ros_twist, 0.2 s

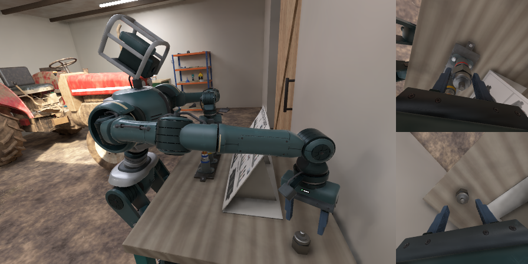R 634 -317 94, 2 0 -100, -88 47 -1, 62. L 297 170 103, 0 0 -100, 97 25 0, 50. Base. Camera 510 -735 495, -28 89 -35, 96 27 -9

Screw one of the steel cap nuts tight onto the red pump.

right_twist: {linear: {x: 0.000, y: 0.000, z: 0.000}, angular: {x: 0.00, y: 0.00, z: 0.00}}
right_gripper: {position: 0.062}
left_twist: {linear: {x: 0.000, y: 0.000, z: 0.000}, angular: {x: 0.00, y: 0.00, z: 2.19}}
left_gripper: {position: 0.050}
cmd_vel: {linear: {x: 0.000, y: 0.000}, angular: {z: 0.00}}
